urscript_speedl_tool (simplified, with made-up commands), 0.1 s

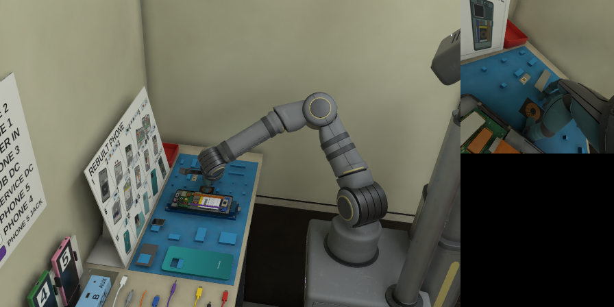R -46 930 1147, -12 99 1, 17 1 99, 25, tips 13 13 91, 14 64 92, 5 37 63. Base. Camera 928, 2 57 82, 100 -3 0

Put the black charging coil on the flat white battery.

speedl(in_tool([0.000, 0.000, 0.000, 0.00, 0.00, 0.00]), a=5)
rq_move(194)
set_thumb([0.000, 0.000, 0.000])
set_index([-0.002, -0.014, 0.000])
set_middle([0.000, 0.000, 0.000])
set_base([0.000, 0.000, 0.00])
